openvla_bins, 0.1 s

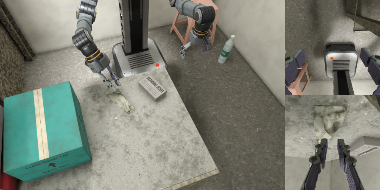R -122 -45 920, 48 73 48, 59 -68 45, 21. L 256 -202 1042, 0 54 84, -95 27 -18, 106. Camera 1590, 1 -55 -84

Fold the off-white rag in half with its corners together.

129 132 128 132 117 125 50 128 128 128 128 128 128 255
